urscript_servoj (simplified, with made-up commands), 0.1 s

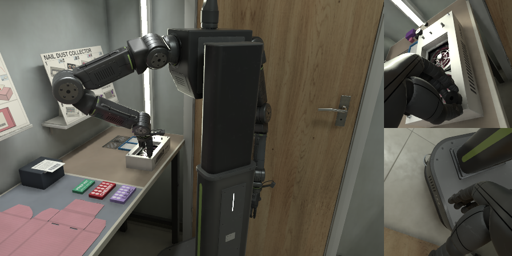R joints 2 22 -119 38 -31 -17 26, 0 -291 511, 29 -49 -82, -41 71 -57, 81, tips 13 -10 103, 18 89 104, 3 90 105, -11 90 102, -24 88 86. L joints 27 73 -111 136 -34 -53 93, 186 199 840, -4 -4 -100, -92 40 2, 13, tips 13 -25 105, 20 -51 106, 5 -50 105, -8 -36 47, -18 -35 43. Torso joints 829. Base. Camera -882 588 1400, 81 -46 -36, -48 -88 2
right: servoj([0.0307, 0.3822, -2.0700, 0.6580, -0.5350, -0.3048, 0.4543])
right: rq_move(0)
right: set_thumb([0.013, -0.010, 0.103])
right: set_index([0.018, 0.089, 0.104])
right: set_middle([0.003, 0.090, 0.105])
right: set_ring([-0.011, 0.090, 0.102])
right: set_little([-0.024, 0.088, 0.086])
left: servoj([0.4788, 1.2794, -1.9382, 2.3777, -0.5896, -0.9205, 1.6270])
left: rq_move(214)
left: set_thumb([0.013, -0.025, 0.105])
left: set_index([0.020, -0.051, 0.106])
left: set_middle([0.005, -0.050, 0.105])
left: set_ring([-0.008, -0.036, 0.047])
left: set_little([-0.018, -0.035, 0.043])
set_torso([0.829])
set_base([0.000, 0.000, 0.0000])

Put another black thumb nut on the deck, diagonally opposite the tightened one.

right: servoj([0.0312, 0.3824, -2.0706, 0.6588, -0.5336, -0.3049, 0.4534])
left: servoj([0.4767, 1.2741, -1.9367, 2.3683, -0.5904, -0.9184, 1.6309])
left: rq_move(253)
left: set_thumb([0.014, -0.037, 0.102])
left: set_index([0.019, -0.043, 0.104])
left: set_middle([0.005, -0.047, 0.105])
